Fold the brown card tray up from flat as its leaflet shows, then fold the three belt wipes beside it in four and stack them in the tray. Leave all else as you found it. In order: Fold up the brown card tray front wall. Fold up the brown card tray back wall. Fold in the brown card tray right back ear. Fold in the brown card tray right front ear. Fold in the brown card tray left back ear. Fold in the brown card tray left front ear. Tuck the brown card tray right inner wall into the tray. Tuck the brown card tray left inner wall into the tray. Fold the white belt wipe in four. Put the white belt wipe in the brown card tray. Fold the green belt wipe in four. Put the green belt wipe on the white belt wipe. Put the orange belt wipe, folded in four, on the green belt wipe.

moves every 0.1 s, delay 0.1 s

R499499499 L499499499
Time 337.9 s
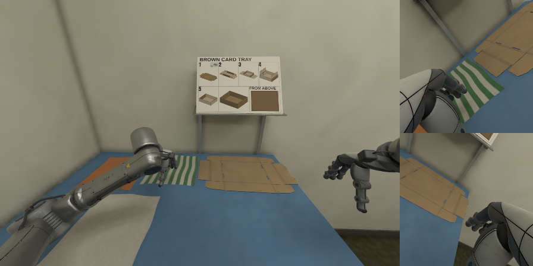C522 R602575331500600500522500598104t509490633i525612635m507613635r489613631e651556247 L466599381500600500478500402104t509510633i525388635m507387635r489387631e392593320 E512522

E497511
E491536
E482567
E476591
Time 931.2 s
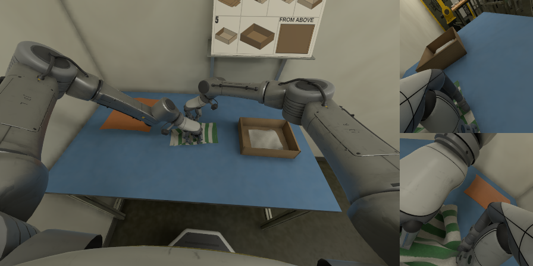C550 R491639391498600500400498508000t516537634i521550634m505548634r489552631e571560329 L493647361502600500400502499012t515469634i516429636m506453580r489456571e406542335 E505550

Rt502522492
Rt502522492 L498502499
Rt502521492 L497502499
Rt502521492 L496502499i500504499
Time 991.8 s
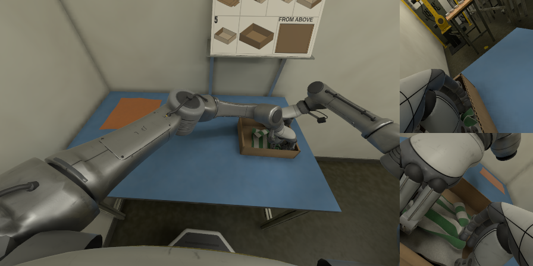C550 R597641377493600506401493509028t515528634i525573635m506573635r489573631e630575291 L592642347504600503400504508032t515473634i525425635m506425635r489425632e487567327 E505550

R501489498t500501500 L499489499
R501487499 L499487499
R501485499 L499485499
R501483498 L498483498
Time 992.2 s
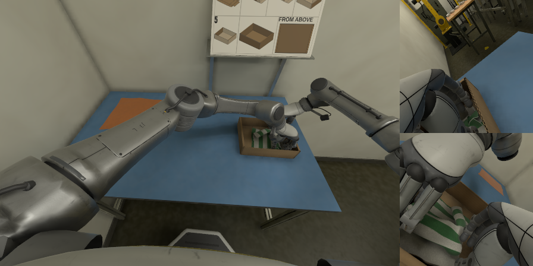C550 R597636377493600506401493509028t515529634i525573635m506573635r489573631e632573290 L592637347504600503400504508032t515473634i525425635m506425635r489425632e486563329 E505550

R501481498 L498480497
R501481499 L495478497
R500486499499501500500 L491477498
R498490498499502500500 L485476498
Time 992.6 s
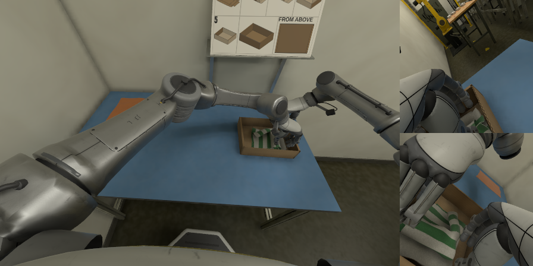C550 R598630377493600505401493509028t515529634i525573635m506573635r489573631e633569290 L591629347504600503400504508032t515473634i525425635m506425635r489425632e483556332 E505550

R496491497498503500500 L475473500
R496490496498503500500 L465472502499499499500
R495490496498503500500 L459476504498498499500
R496490496498504501500e501495502 L456481505498497499500
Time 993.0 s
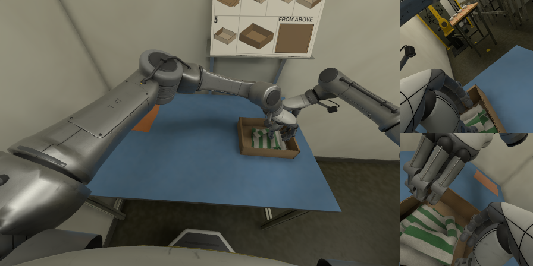C550 R597626376494600503401493514028t515529634i525573635m506573635r489573631e635568288 L578618348505600503400505507032t515473634i525425635m506425635r489425632e469544338 E505550

R497492497e500495503 L455483505498497499500
R498494498499502500500 L455484505498497500500
L455485505498497500500
L454486505498496499500
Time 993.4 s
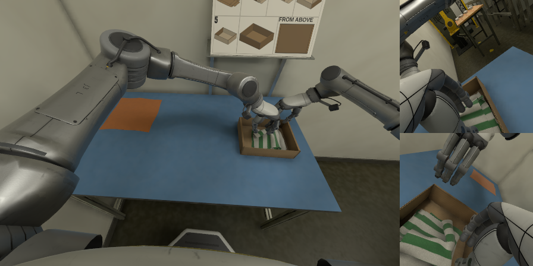C550 R597624375493600501402493517028t515529634i525573635m506573635r489573631e636566288 L559611350507600501400507502032t515473634i525425635m506425635r489425632e450536341 E505550

L453488505499495499500
L453490505499494498500
L453492505499494498500
L452494505500494498500
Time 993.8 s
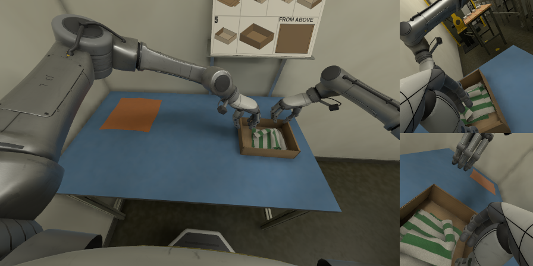C550 R597624375493600501402493517028t515529634i525573635m506573635r489573631e636566288 L540607353510599501401510493032t515473634i525425635m506425635r489425632e430530340 E505550

L452494505500493498500
L456493504499493498500
L466495503499495499500
L477497501500497499500
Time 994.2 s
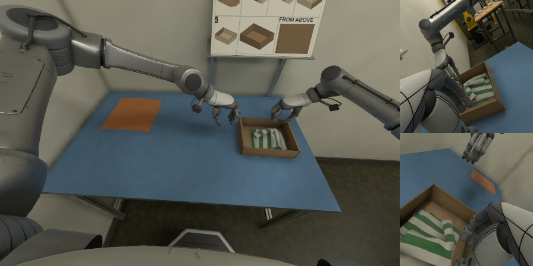C550 R597624376493600501402493517028t515529634i525573635m506573635r489573631e636566288 L523604355514599502402514484032t515473634i525425635m506425635r489425632e413526336 E505550

L489498500
hold
hold
L499500499
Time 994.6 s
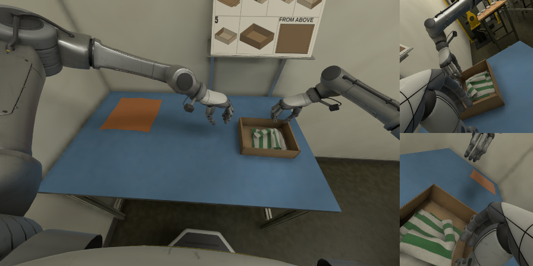C550 R597624376493600501402493517028t515529634i525573635m506573635r489573631e636566288 L520604355514599503403514483032t515473634i525425635m506425635r489425632e410526335 E505550

hold
hold
R498498499
R498498499
hold
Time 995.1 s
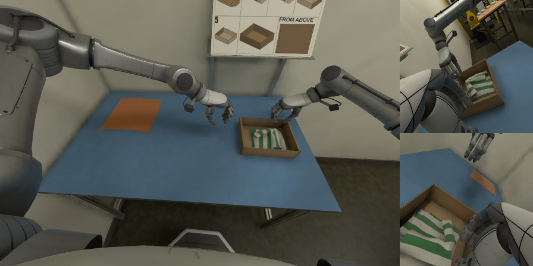C550 R597624376493600501402493517028t515529634i525573635m506573635r489573631e636566288 L520604355514599503403514483032t515473634i525425635m506425635r489425632e410526335 E505550

hold
R497499497500503500500t500503500i500499500m500497500r500498500 L499499499
R495500494501508501500t501505500i500496500m500495500r500495500
R493501491501512501500t501505500m500495500
R492501489501515501500i500496500r500497500
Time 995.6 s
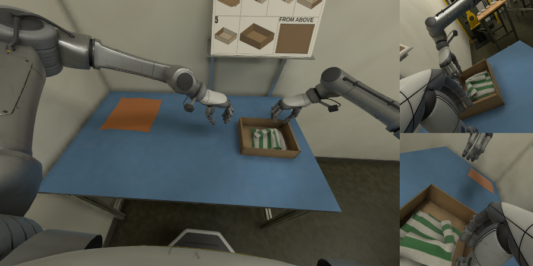C550 R596624374493600502403492525021t516532634i525570635m506569636r489569631e639566283 L520604355514599503403514483032t515473634i525425635m506425635r489425632e410526334 E505550

R492501489502516502500t500503499i500499500
R492501489502516502500t501508498i500496499m500497499r500499500
R491501489502516502500t500499500i500499500m500499500
R491502489502516502500t500502500i500499500m500499500
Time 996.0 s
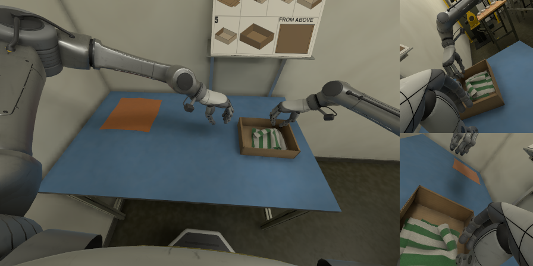C550 R592625370492599506412490547011t517538633i525566635m506566635r489567631e644564274 L520604356514599503403514483032t515473634i525425635m506425635r489425632e410527335 E505550

R491501489502516502500t499496501m500501500
R492501489501516502500e507494486
R491502489501516502500
R491502489502516501500
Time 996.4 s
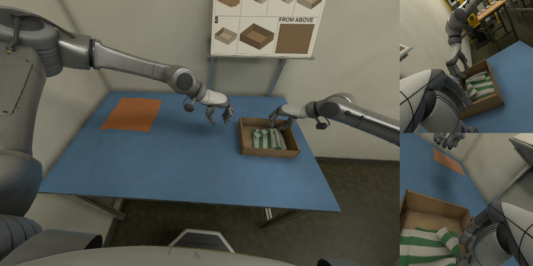C550 R589626366491599510426487566015t516535634i525566635m506566635r489567631e648562267 L520604356514599503403514483032t515473634i525425635m506425635r489425632e410527335 E505550

R491502489502516501500
R490501489502515502500
R490501489502516502500
R491503490501516502500
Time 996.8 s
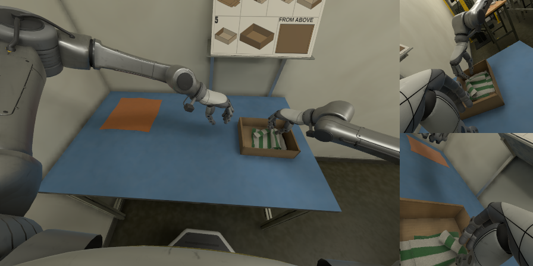C550 R585627362492599514444484581016t516535634i525566635m506566635r489567631e649569260 L520604356514599503403514483032t515473634i525425635m506425635r489425632e410527335 E505550

R492504490501516501500
R491508490502515501500
R491518491502511501500
R492528492
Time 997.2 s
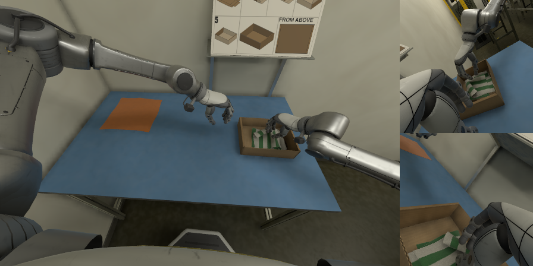C550 R582630358493598518464481591016t516535634i525566635m506566635r489567631e646583254 L520604356514599503403514483032t515473634i525425635m506425635r489425632e410527335 E505550

R494527494
R496519496
R498509498
hold
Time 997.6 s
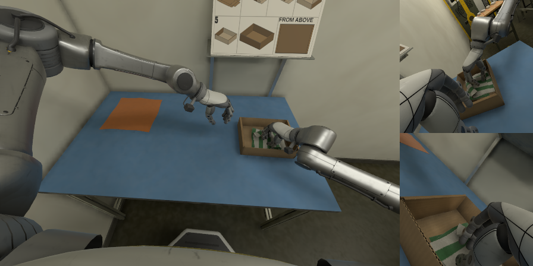C550 R580640357493598518466480592016t516535634i525566635m506566635r489567631e643590252 L520604356514599503403514483032t515473634i525425635m506425635r489425632e410527335 E505550

R499499499
R499499499
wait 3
R500499500
hold
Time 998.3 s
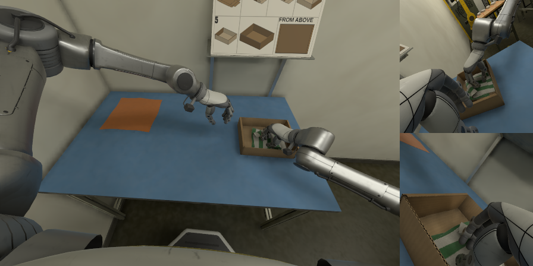C550 R580640357493598518466480592016t516535634i525566635m506566635r489567631e643590252 L520604356514599503403514483032t515473634i525425635m506425635r489425632e410527335 E505550

hold
hold
R499502498
R498506497
R498507498
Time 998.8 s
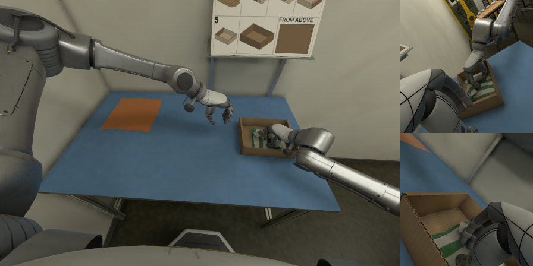C550 R580642356493598518466481592016t516535634i525566635m506566635r489567631e643591252 L520604356514599503403514483032t515473634i525425635m506425635r489425632e410527335 E505550

R499505499
R499503499
R499502499
hold
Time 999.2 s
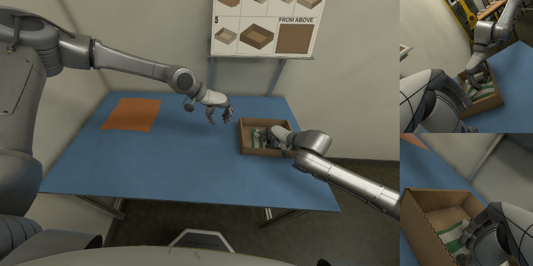C550 R580644356493598518466480592015t516535634i525566635m506566635r489567631e643592252 L520604356514599503403514483032t515473634i525425635m506425635r489425632e410527335 E505550

hold
hold
hold
R499500500499500499500t499497500i500502500m500503500r500502500
R498501502497500499500t499492500i500506500m500506500r500506500
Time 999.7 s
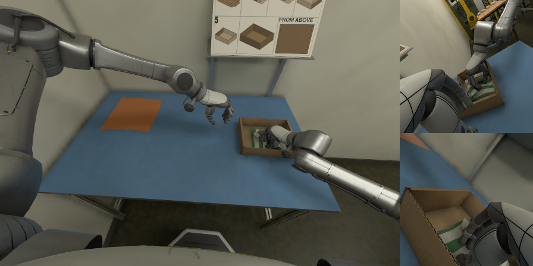C550 R580644357494598518466481592016t516535634i525567635m506567635r489568631e643592252 L520604356514599503403514483032t515473634i525425635m506425635r489425632e410527335 E505550

R498501503497500499500t498487500i500509500m500509500r500509500
R498500503497500499500t497483500i500511500m500510500r500511500
R498500502t497480500i500511500m500511500r500511500
R498500501t496478499i500511500m500511500r500511500
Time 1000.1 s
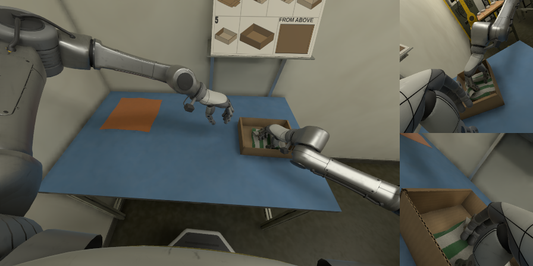C550 R579644358495599513466486593041t514522633i525579635m507579635r489580631e642590256 L520604356514599503403514483032t515473634i525425635m506425635r489425632e410527335 E505550

R498500500503500501500t496477499i500510501m500511501r500510500
R499499500507500502500t496477498i500510500m500510500r500510500
R499499499508501503500t497480498i500509500m500509500r500509500
R499500499507500503500
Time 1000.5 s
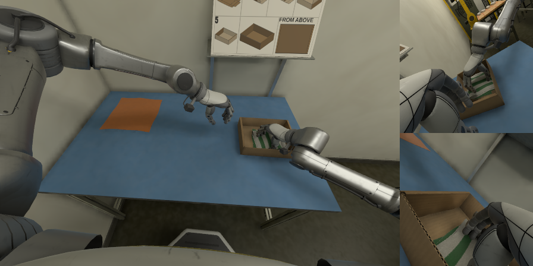C550 R579643359493598520466478592077t510500632i525593635m507593635r489593631e642594253 L520604356514599503403514483032t515473634i525425635m506425635r489425632e410527335 E505550

R499500500508500503500t499492499r500503500
R499500500509500503500t500504502i500495500m500497500r500498500
R500500499509500503500t501519503i500490500m500494500r500494500
R500501499509500504500t502532501i499485499m500491499r500492500
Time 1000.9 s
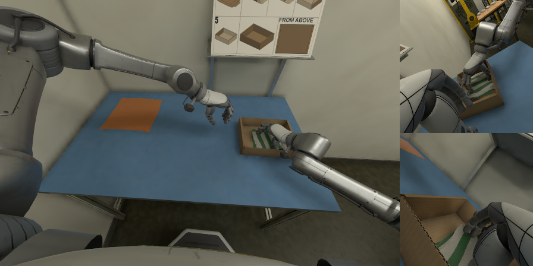C549 R578641360489595531467468589077t510498633i525590635m507592635r489593631e640598248 L520604356514599503403514483032t515473634i525425635m506425635r489425632e410527335 E505550

R499501500509500504500t501505501i500506500m500504500r500503500
R498500501508500503500t499496499 L499500500
R498498501506500502500t499497499i501504500m500500501r500499500
R499499501t499496499i501500500m500499500r500499500
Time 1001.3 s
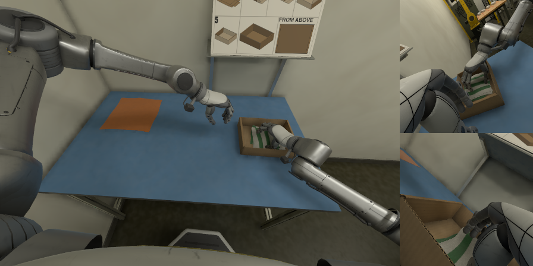C550 R578641360485591539468458585066t512511634i525593635m507594636r489594631e637604243 L520604356514599503403514483032t515473634i525425635m506425635r489425632e410527335 E505550

R499499501502500501500t499494500i500502500m500502500r500502500
R498498501t499493500
R498498501502500500500t499494500r500503500
R498499501t499495500
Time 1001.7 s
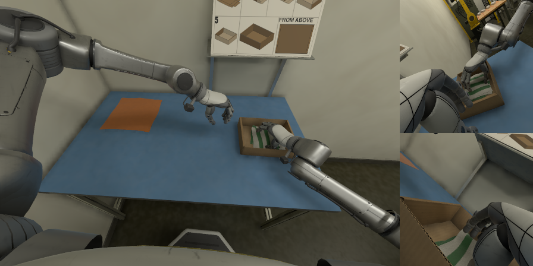C550 R577640361485590541469456584072t511507634i525595635m507596636r489596631e636605243 L520604356514599503403514483032t515473634i525425635m506425635r489425632e410527335 E505550

R498499501t499496500
R499500501500500500500
hold
hold
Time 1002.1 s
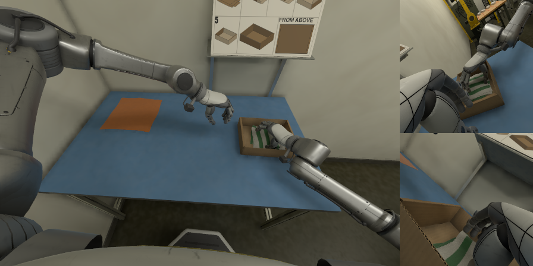C550 R577640362485590541469456584075t511504634i525595635m507596636r489596631e636605243 L520604356514599503403514483032t515473634i525425635m506425635r489425632e410527335 E505550

R500493500500500500500t500499500
R500484501e507488508
R502475501t500501500
R504469500t500502500
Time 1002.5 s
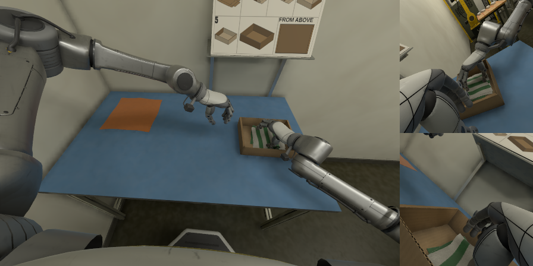C550 R578634362485590541469456584075t511504634i525595635m507596636r489596631e639601245 L520604356514599503403514483032t515473634i525425635m506425635r489425632e410527335 E505550

R507467498500500500500t500502500
R510468497499499499500t500502500
R514473496495496498500
R517476496492492496500
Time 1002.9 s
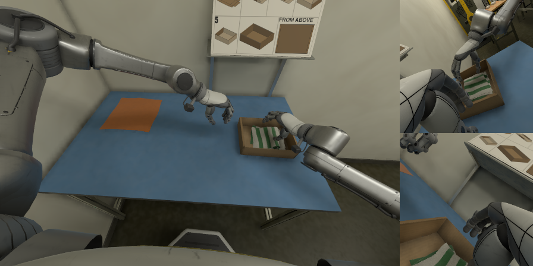C550 R582622361485591538466459585073t511506634i525595635m507596636r489596631e646586247 L520604356514599503403514483032t515473634i525425635m506425635r489425632e410527335 E505550

R520479495490491495500
R521480495490491495500
R516483496492493497500
R511487496495495498500
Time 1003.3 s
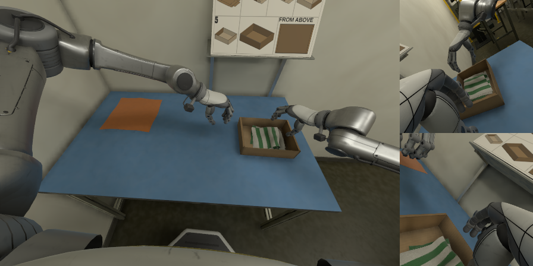C550 R590614359487596524453473584073t511506634i525595635m507596636r489596631e653558251 L520604356514599503403514483032t515473634i525425635m506425635r489425632e410527335 E505550

R506493497497497499500
hold
hold
hold
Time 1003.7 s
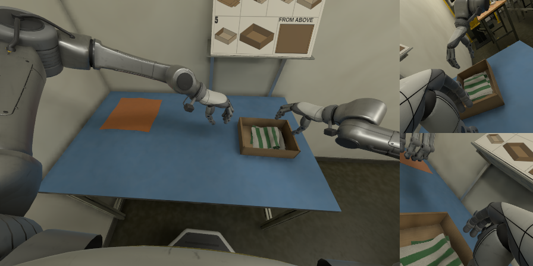C550 R592613359487597521451476584073t511506634i525595635m507596636r489596631e653553251 L520604356514599503403514483032t515473634i525425635m506425635r489425632e410527335 E505550

R498503501498504500500
R498508503496507500500
R499514506495510500500
R499517507494513500500
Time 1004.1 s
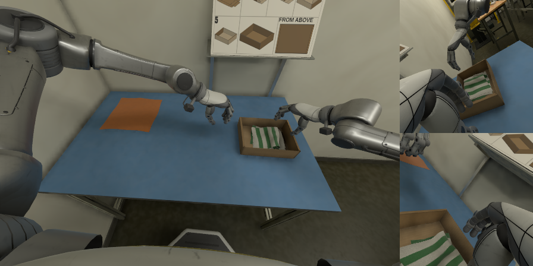C550 R592616360489598517459480589073t511506634i525595635m507596636r489596631e652558254 L520604356514599503403514483032t515473634i525425635m506425635r489425632e410527335 E505550

R498518507493514500500
R498518507493514500500
R498518508493514500500
R499519508493513500500
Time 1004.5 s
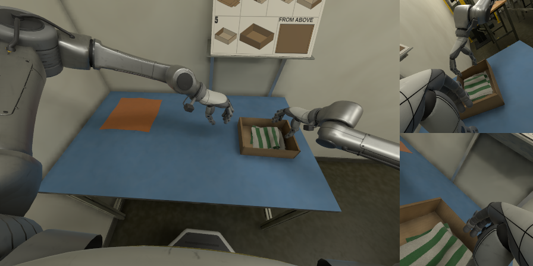C550 R592625363490599508479490597073t511506634i525595635m507596636r489596631e649568259 L520604356514599503403514483032t515473634i525425635m506425635r489425632e410527335 E505550

R499522506494511500500
R499525504496508500500
R499522501e493515507
R499517499500501499500
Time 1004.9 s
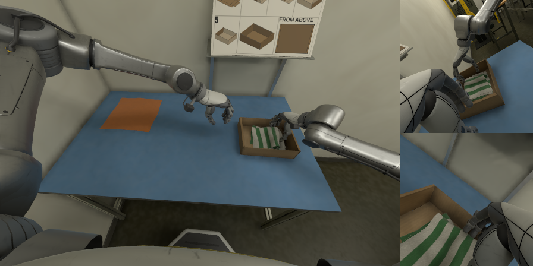C550 R592635365490600502491497600073t511506634i525595635m507596636r489596631e646575263 L520604356514599503403514483032t515473634i525425635m506425635r489425632e410527335 E505550

R499513499
R498512499
R498510499
R499508499
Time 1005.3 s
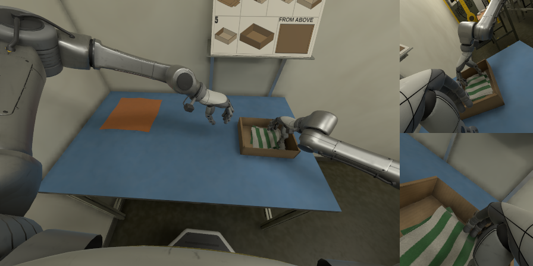C550 R592641365491600502491497600073t511506634i525595635m507596636r489596631e645579263 L520604356514599503403514483032t515473634i525425635m506425635r489425632e410527335 E505550

R500506499
R499505499
R499503499
R499502499
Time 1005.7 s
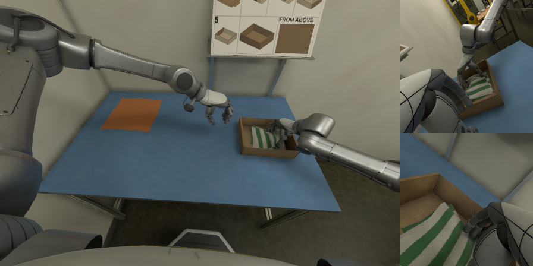C550 R592643365491600503491497600073t511506634i525595635m507596635r489596631e644581263 L520604356514599503403514483032t515473634i525425635m506425635r489425632e410527335 E505550

hold
Ri500501500m500499500
R500500499
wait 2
R499502499t500499500m499499500
